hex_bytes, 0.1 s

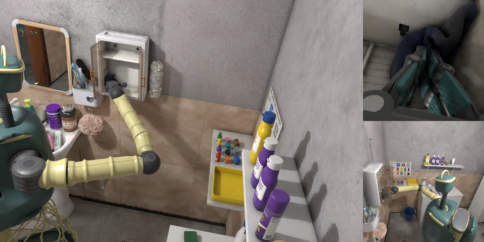R -372 861 1667, -38 18 91, 7 98 -17, 6. Base. Camera 2110, 6 55 83, 99 -11 0

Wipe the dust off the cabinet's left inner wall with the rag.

80C7AC81484E828808F67800800800
